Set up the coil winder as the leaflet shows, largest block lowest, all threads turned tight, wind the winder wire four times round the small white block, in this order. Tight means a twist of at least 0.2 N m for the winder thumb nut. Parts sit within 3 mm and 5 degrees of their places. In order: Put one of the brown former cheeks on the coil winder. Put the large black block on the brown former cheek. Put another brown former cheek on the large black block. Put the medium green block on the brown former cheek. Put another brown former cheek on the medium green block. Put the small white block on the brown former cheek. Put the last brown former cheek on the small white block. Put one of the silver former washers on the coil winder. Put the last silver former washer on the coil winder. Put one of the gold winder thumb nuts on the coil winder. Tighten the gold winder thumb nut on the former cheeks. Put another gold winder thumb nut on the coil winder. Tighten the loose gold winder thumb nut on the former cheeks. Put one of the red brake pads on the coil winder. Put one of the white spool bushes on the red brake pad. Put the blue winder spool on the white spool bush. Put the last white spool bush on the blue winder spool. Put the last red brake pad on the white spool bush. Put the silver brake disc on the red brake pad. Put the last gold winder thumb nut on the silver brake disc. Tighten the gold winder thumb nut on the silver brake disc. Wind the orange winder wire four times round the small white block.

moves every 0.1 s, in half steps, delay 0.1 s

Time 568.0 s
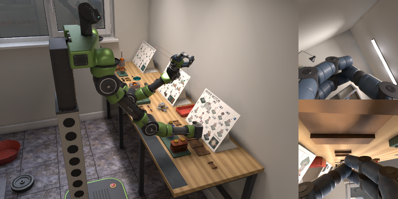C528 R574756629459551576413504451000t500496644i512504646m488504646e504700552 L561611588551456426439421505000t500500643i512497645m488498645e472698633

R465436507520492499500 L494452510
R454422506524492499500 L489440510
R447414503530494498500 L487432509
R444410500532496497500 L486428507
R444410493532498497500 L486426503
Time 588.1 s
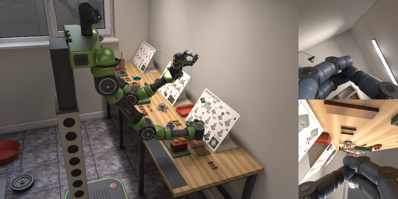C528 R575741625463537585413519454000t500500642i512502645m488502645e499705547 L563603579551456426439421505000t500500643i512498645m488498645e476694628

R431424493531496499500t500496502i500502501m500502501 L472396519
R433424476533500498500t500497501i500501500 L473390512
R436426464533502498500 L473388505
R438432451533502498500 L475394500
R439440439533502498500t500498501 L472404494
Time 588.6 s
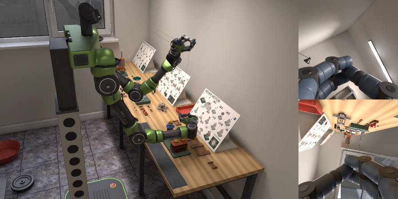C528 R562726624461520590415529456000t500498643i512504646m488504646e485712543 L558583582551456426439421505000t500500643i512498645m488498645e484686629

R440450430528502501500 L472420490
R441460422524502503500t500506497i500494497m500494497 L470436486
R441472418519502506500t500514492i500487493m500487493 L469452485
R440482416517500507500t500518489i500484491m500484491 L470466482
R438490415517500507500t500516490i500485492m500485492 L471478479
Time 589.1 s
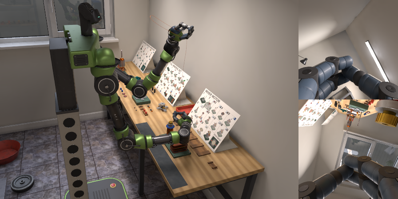C528 R550716610463503593414536464000t500499642i512503645m488503646e471717537 L554567580551456426439421505000t500500643i512498645m488498645e489678627

R437498418514500506500t500515491 L470486477
R431506421511502503500i500485493 L472490476
R428510427t500515492 L476494476
R432512439503502501500 L480496479
R442510454 L483496484
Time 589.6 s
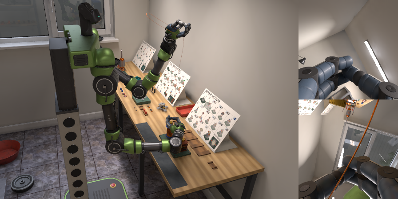C528 R538715593464494593412536469000t500501641i512501645m488501645e456720534 L549564575551456426439421505000t500500643i512498645m488498645e489678623

R462508470t500515491i500486492 L489498492
R479504486
hold
L496498502
hold
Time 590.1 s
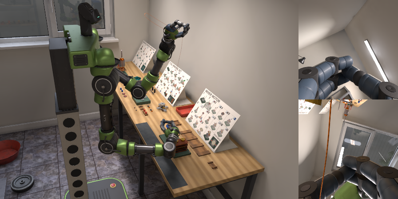C528 R530717587465493593412535469000t500501642i512501645m488502645e448720534 L547564573551456426439421505000t500500643i512498645m488498645e488678622

hold
hold
hold
R499500503
hold
hold
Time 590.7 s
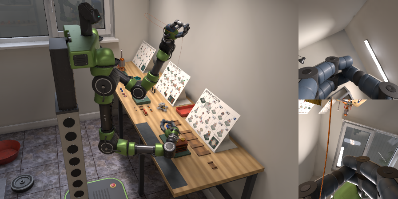C528 R530717587465493593412535469000t500501642i512501645m488502645e448720534 L547564573551456426439421505000t500500643i512498645m488498645e488678622

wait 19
R487512500494498501500 L494492501
R474526502488496502500 L493488499
R459544503480492504500 L491482500
R450556504473490505500 L488482499
R445564502469488505500 L488488499
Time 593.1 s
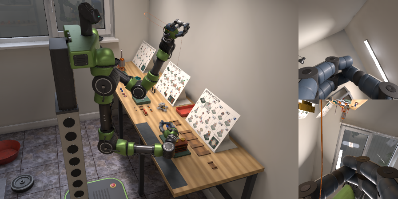C528 R528721587463497593412533466000t500501642i512501645m488502645e447720534 L547563573551456426439421505000t500500643i512498645m488498645e489678621

R444568500467488506500 L490500498
R446570497467488506500 L491516500
R448574491465488507500 L494532501
R452574487465488507500 L495548503
R458578484465488507500 L496562502
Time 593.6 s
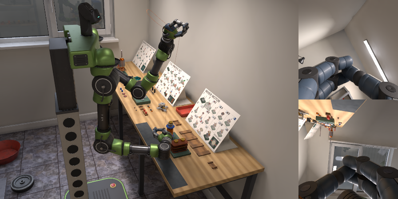C528 R517735587455516588414520453000t500501642i512501645m488502645e441719534 L546564572551456426439421505000t500500643i512498645m488498645e488679621

R464580483469488505500 L499576503
R470582486472490503500 L501584506
R472576503478492500500 L498588514
R473566526483494498500 L494584523
R475544551491496496500 L490566532
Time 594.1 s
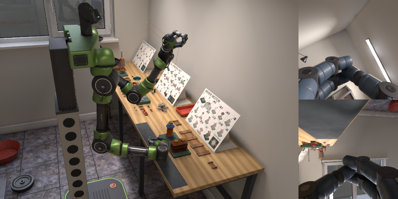C528 R510752584448531580417506444000t500501642i512501645m488502645e439719534 L546579573551456426439421505000t500500643i512498645m488498645e480689623

R477522573499498494500 L487544536
R486502584505500493500 L488526538
R495490589509502491500 L488518538
R505482588511504490500 L492514536
R515478585513506491500 L493514533
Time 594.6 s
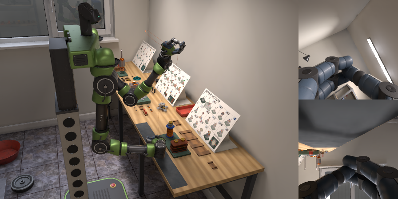C528 R507757597448535578419508442000t500501642i512501645m488502645e438719532 L544589580551456426439421505000t500500643i512498645m488498645e474696628

R519476576513508491500 L494512528
R521478561512506493500 L496510522
R513484538509504495500t500508496i500492496m500492496 L496506514
R506492520t500502499i500497498m500497498 L497504506
Rt500497501i500501500m500501500
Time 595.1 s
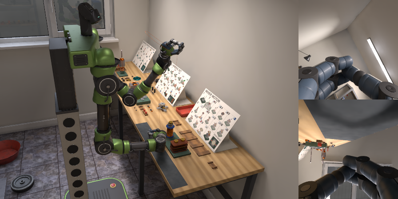C528 R510753612452531582418517445000t500501642i512501645m488502645e442719531 L544592585551456426439421505000t500500643i512498645m488498645e472698631

Rt500496502i500501501m500502501
Rt500497501i500501500
Rt500497501
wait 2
R498498510 L497500504
R499498519501500497500t500497501i500501500 L497502506
R499496532 L497506511
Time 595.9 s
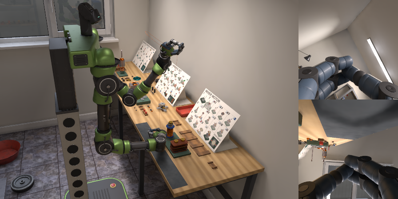C528 R511753613453531583418518446000t500498643i512504646m488504646e442720531 L544592585551456426439421505000t500500643i512498645m488498645e472698631

R498496539501502497500m500501500 L496508514
R498496539502502499500 L496508514
R498498535t500497501 L495506512
R498498522 L495504507
R497498511i500502501
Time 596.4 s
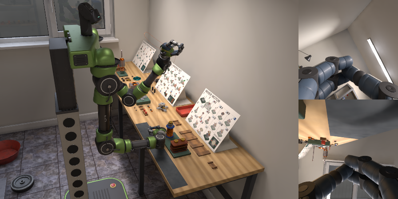C528 R511752619453530583418519447000t500498642i512504646m488504646e444720531 L544594588551456426439421505000t500500643i512498645m488498645e471699632

hold
Rt500497501
hold
hold
R501484497504500498500t500497501m500502500 L496484505
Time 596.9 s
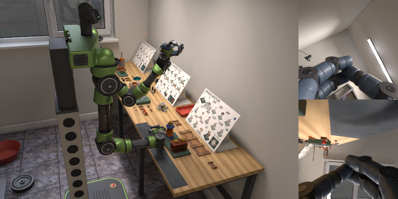C528 R511752621454530583417519447000t500497642i512504646m488504646e444720531 L544594588551456426439421505000t500500643i512498645m488498645e471699633

R502466495505502497500t500497501 L495468507
R505444488509502495500 L492448511
R504430482510504493500 L490436512
R506422472512504493500 L491430514
R504422464513504495500t500502499i500497499m500497500 L490430512
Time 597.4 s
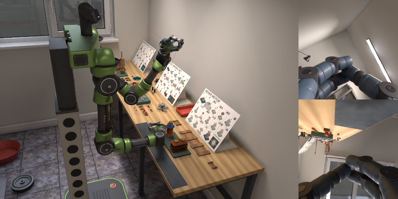C528 R512744619456528585417524449000t500495643i512505647m488506646e443720531 L543586589551456426439421505000t500500643i512498645m488498645e475696633

R505426457514504497500t500511494i500491495m500490496 L492434511
R506430452515504499500t500518489i500485491m500484492 L493440508
R512434446517504498500t500512493i500490494m500490494 L495448507
R519438445517502498500t500504498i500496498m500496498 L497454506
R531442448517504498500t500497502i500502501m500502501 L497464508
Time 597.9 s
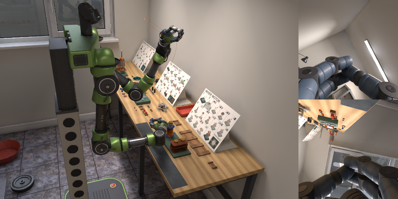C528 R514729609459520589416530455000t500499640i512502645m488502645e438719531 L543574591551456426439421505000t500500643i512498645m488498645e482688634

R541448454515504499500t500495503i500503502m500503502 L498472510
R543458462513504500500t500496502m500502501 L500480509
R539466471511502499500 L500486509
R526478482506502499500
R513488491t500503499i500497499m500497499
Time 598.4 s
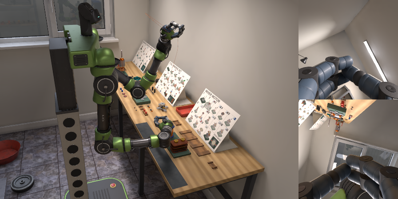C528 R522720601461511592415535460000t500495643i512505647m488505646e442719533 L543570593551456426439421505000t500500643i512498645m488498645e486685635

Rt500512494i500490495m500490495
Rt500519489i500484491m500484491
Rt500515491i500487493m500487493
Rt500507497i500493497m500493497 L496498502
R501498497t500500501i500499500m500498500
R505498493t500495503i500502502m500502502
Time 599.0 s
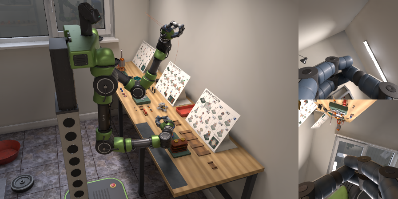C528 R523719600462510592415536461000t500499641i512503645m488503645e443720533 L543569593551456426439421505000t500500643i512498645m488498645e486684635

R511498483502502499500i500502501m500502501 L496496500
R518496475504502498500t500497501
R521496471 L496496500
R520496474504502498500
R515498481 L496496502
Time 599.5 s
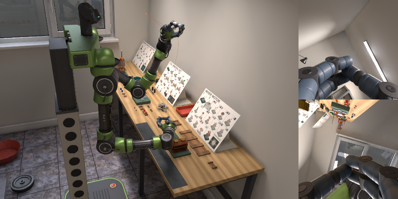C528 R526719597463509592415537462000t500496643i512505647m488505647e445720533 L543569593551456426439421505000t500500643i512498645m488498645e486684635

Rm500499500
Ri500499500
hold
Rt500500501
Rt500501500
R499500498498500501500t500501500m500499499 L496498497
R504504491491500500500i500499499 L500488479
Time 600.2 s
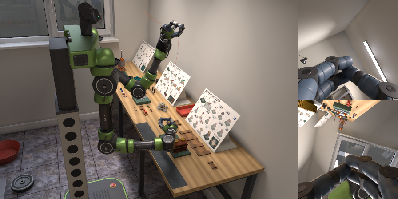C528 R528718594463509593415537463000t500495643i512505647m488505647e447720534 L543569593551456426439421505000t500500643i512498645m488498645e486684635

R513510482481500499500 L503478458
R522520473469498496500t500501500 L507464431
R529528465461498494500 L509458414
R531534464453498493500i500498499 L510458411
R529538465452498491500m500498499 L510462420
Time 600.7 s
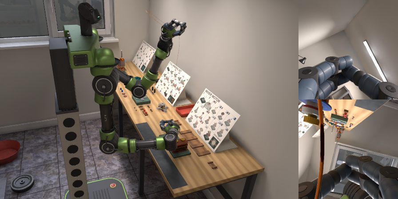C528 R531722590463522590416533457000t500496643i512505646m488505646e450720534 L545564584551456426439421505000t500500643i512498645m488498645e489680629

R523544470451500489500 L506470438
R518548475451500489500t500501500 L504478452
R514554479451502488500 L502486465
R511556483452502487500t500509497i500492497m500492497 L499492473
R506552486458502488500t500516491i500485493m500486493 L499496480
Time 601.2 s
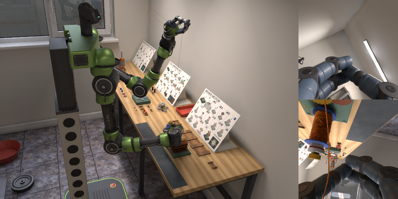C528 R536732584465552578418522448000t500496644i512505646m488505646e455720533 L547559571551456426439421505000t500500643i512498645m488498645e491674620

R505542488466502491500t500519488i500483491m500483491 L498498488
R501528493477500494500t500518489
Rt500511494i500489495m500489495
Rt500505498i500494497m500495497
Rt500498501i500499500m500499500
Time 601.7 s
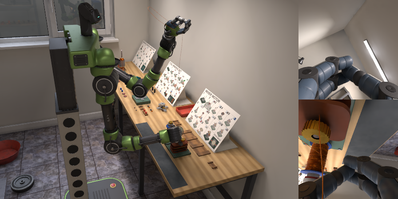C528 R538740581469570564418515444000t500500642i512502645m488502645e455720534 L548558568551456426439421505000t500500643i512498645m488498645e491673618

Rt500497501i500501500m500501500
hold
R495498494502498504500 L499498494
R488498481507496510500 L502496483
R482500466514492518500 L510494468
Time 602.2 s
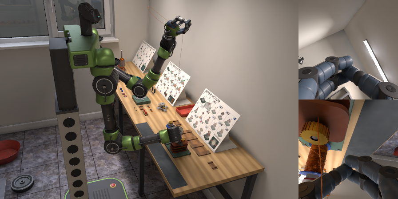C528 R537741581468570564418514444000t500497643i512504646m488504646e455720534 L548558567551456426439421505000t500500643i512498645m488498645e491673618

R474502450518488526500 L514496454
R469506442520486530500t500503499i500496499m500497499 L519502445
R465512437519484533500t500511494i500490495m500490495 L518510443
R466520439515484528500t500518489i500484491m500484491 L517524446
R464528444507484526500m500484492 L514540450
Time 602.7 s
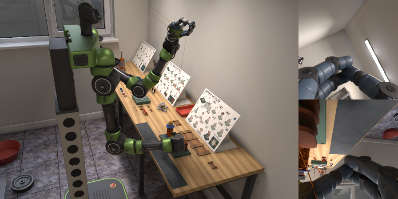C528 R532742570451554569421507439000t500499642i512503646m488503645e459719533 L552559558551456426439421505000t500500643i512498645m488498645e491671612

R466536448500484521500t500516491i500485492 L514556454
R470542451494484519500 L513570457
R475548452493486517500 L513580459
R480554454492490515500 L513588459
R480554458490494512500 L512596462
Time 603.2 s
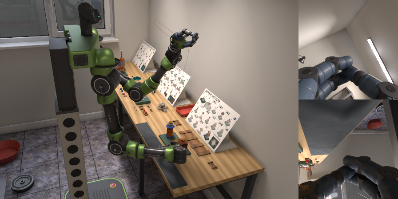C528 R525750560437546563428495431000t500501641i512502645m488502645e463719531 L555572548551456426439421505000t500500643i512498645m488498645e486676609

R472552465489498510500 L509600466
R466540477490502507500 L505588475
R458522493493504504500 L500562487
R463506503497504499500 L498534496
R476498506499504498500 L496512502
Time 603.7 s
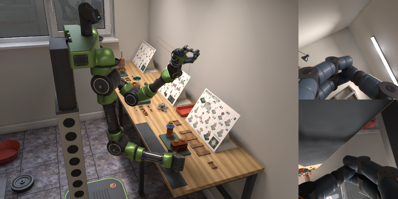C528 R520758554434545560428487431000t500501641i512502645m488502645e462719530 L557589542551456426439421505000t500500643i512498645m488498645e480684608

hold
hold
hold
hold
R485494501500502500500 L492494511
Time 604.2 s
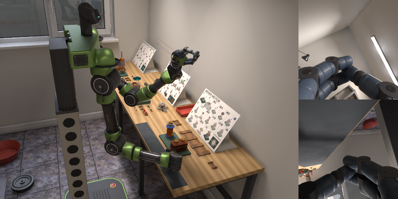C528 R518758555435546561427488432000t500501641i512502645m488502645e458719531 L557590542551456426439421505000t500500643i512498645m488498645e479685608

R473492505502504499500 L487492523
R465492519504508498500 L481488537
R462492536504512495500 L477488546
R465496550506512495500 L475488551
R471498556505512493500 L479490554
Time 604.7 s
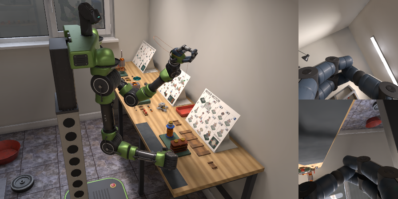C528 R513757558439545565424490436000t500501641i512502645m488502645e452720533 L555589548551456426439421505000t500500643i512498645m488498645e479686610

R478500561505512493500 L477492555
R482500561505512493500 L478492557
R486500555506512495500 L480492553
R488500547504510495500 L483494545
R493500531 L487496532
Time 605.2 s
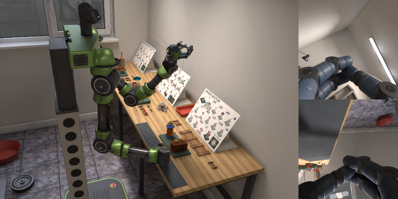C528 R510757570446546571419496441000t500501641i512502645m488502645e442720535 L552587558551456426439421505000t500500643i512498645m488498645e478689616

hold
R498500505502502499500
hold
hold
hold
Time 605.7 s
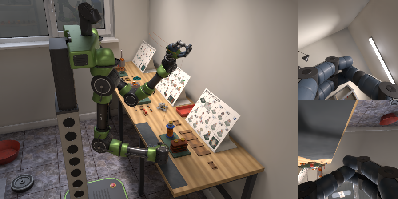C528 R509758572448545572418497443000t500501641i512502645m488502645e439719535 L551587561551456426439421505000t500500643i512498645m488498645e478690618

hold
R493500517501500497500 L490498516
R489500535503500496500 L485500532
R486502559503498494500 L480500551
R483500575505498493500 L476500562
R484500585508500494500 L477500564
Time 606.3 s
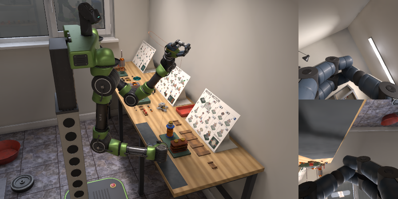C528 R508758578449545573418499443000t500501641i512502645m488502645e438719535 L549587566551456426439421505000t500500643i512498645m488498645e477691620

R485498587508500494500 L477500559
R487496588509502495500 L480502553
R490496589509502495500 L483506545
R495496589509502495500 L487514543
R499496589509502495500 L487520541
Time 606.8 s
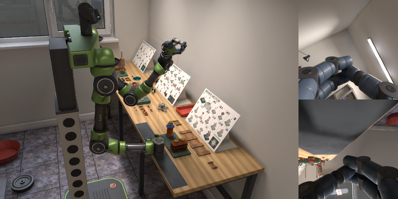C528 R506758596450543575418505442000t500501641i512502645m488502645e435719532 L546588577551456426439421505000t500500643i512498645m488498645e475694626

R504496588511502494500t500513493i500487493m500487493 L490526541
R510494587512504493500t500507497i500492497m500493497 L489528540
R517486584514504493500t500501500i500497499m500498499 L490524541
R524476576515504494500t500496502i500501501m500502501 L492514540
R530458552518504495500i500501500 L493488538
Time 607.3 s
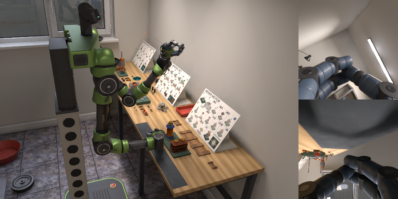C528 R508756613453539579418513444000t500499642i512503646m488503646e440719530 L544594585551456426439421505000t500500643i512498645m488498645e472698631

R532440526519502497500 L493458531
R527428499520502496500 L494434523
R519420481520502496500 L494422519
R507420469520504496500 L495420516
R501420463520504496500 L492422515
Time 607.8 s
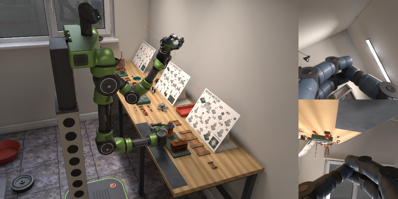C528 R514744617455530584418522448000t500498643i512504646m488504646e444720532 L544584591551456426439421505000t500500643i512498645m488498645e476695634

R502422461520504496500t500498501 L492428515
R509424457520504496500m500501500 L492434515
R521430455519506497500i500501500 L494446514
R534438453517506498500t500497500 L493454513
R546444453515504499500 L492466511
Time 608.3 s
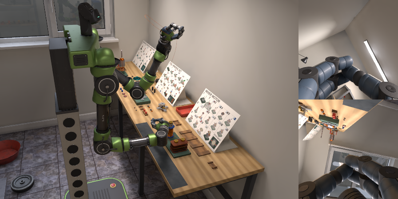C528 R516728608459519589417531455000t500498643i512504646m488505646e440719531 L543571594551456426439421505000t500500643i512498645m488498645e484686635

R551450455513504500500 L491472509
R549458461512504501500 L493478508
R541466467511504499500t500498501 L494482505
R526478480
L495494503
